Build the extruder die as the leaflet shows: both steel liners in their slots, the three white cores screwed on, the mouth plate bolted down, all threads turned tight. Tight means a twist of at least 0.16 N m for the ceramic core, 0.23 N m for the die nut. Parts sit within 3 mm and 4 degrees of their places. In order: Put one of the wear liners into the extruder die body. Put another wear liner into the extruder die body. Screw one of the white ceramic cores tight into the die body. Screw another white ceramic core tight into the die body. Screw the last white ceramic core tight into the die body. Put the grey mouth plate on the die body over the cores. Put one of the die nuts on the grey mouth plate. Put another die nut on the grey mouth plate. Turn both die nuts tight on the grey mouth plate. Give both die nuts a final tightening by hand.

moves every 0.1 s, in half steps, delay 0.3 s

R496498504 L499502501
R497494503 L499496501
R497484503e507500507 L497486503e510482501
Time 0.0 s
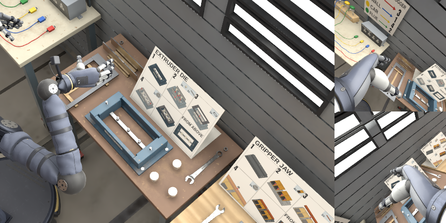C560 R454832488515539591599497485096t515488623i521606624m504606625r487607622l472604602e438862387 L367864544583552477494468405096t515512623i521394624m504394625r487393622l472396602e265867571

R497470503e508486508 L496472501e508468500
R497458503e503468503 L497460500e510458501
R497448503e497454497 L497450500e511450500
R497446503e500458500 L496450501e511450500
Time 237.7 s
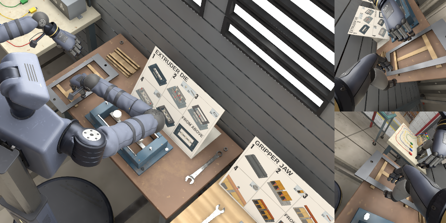C560 R425940519500600500432499573032t515523625i521570626m504570626r488571622l473573609e507885454 L413927565509598517414499551032t515477624i521430625m504430625r488429621l473427609e322876529

L510542493
L500538494
L497522497
hold
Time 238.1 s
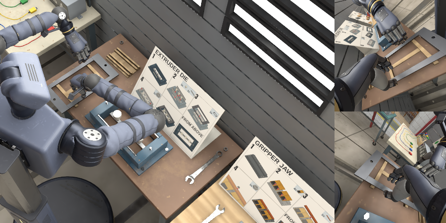C560 R425940519500600500432499573032t515523624i521570626m504570626r488571622l473573609e507885454 L420936564501600499433501574032t515477624i521430625m504430625r488429621l473427609e345879534

L500500497501500501500
hold
R500506497t500498500i500502500m500502500r500502500l500502500 L500504497t500502500i500498500m500498500r500498500l500498500
R500514497 L499514496
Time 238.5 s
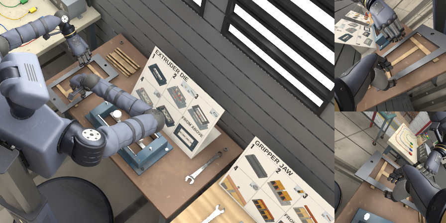C560 R425940519500600500432499573032t515523624i521570626m504570626r488571622l473573609e507885454 L420940564501600500433501574032t515477624i521430625m504430625r488429621l473427609e346880533

R497524497499502499500 L499524496
R499530499 L499528496
R500532497 L499530496
R501530496 L500530497501500501500
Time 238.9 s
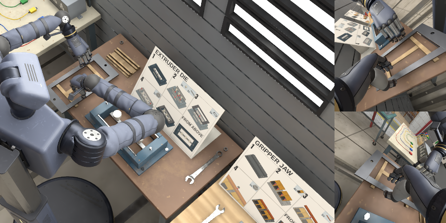C560 R425941519500600500432500573034t515522624i521571626m504572626r488572622l473574609e506885454 L420941564500600500433500574034t515478624i521428625m504428625r488428621l473426609e346881533

R501528496 L500526497
R500524497 L500522494
R499518496 L499518496
R500510497
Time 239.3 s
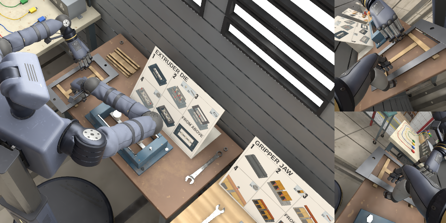C560 R425947519500600500433500574036t515522624i521572626m504572626r488573622l473575609e505888453 L420947564500600500433500574036t515478624i521428625m504428625r488427621l473426609e348883532

L499502496
hold
Rt500506500i500494500m500494500r500494500l500496500 Lt500495500i500505500m500505500r500505500l500504500
hold
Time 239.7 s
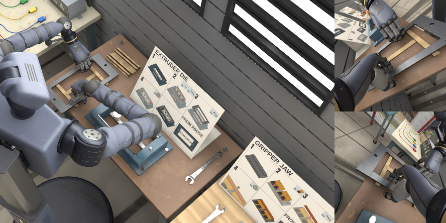C560 R425951519500600500433500574036t515522624i521572626m504572626r488573622l473575609e504890453 L420951564499600500433499574036t515478624i521428625m504428625r488427621l473426609e349884532

Ri500494500m500494500r500494500l500496500 Lt500495500i500505500m500505500l500504500
Rt500505500i500493500m500494500r500494500l500495500 Lt500496500i500505500m500505500r500505500l500505500
Rt500504500i500494500m500494500r500494500l500495500 Lt500496500i500505500m500505500l500505500
Rt500504500i500498500m500499500r500494500l500495500 Lt500496500i500505500m500505500r500505500l500505500
